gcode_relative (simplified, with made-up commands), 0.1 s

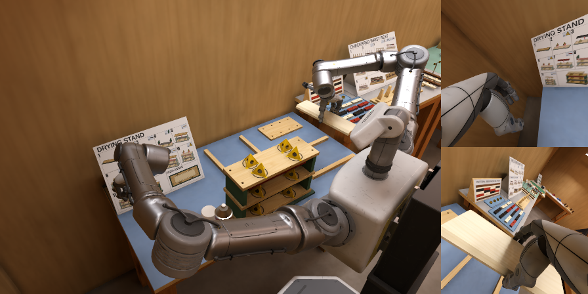R 436 -434 262, 0 0 -100, -11 -99 0, 78, tips 11 4 134, 26 98 135, 7 98 135, -11 46 60. L 598 471 283, 0 0 -100, -88 -48 0, 39, tips 14 -23 134, 25 -78 136, 7 -79 135, -11 -44 71. Base. Camera -141 785 1085, 57 -54 -62, -70 -72 -1

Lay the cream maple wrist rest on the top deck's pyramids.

T1 G91 G1 X-0.1 Y26.2 Z11.4 A-0.4 B-0.4 C5.5 S63.0
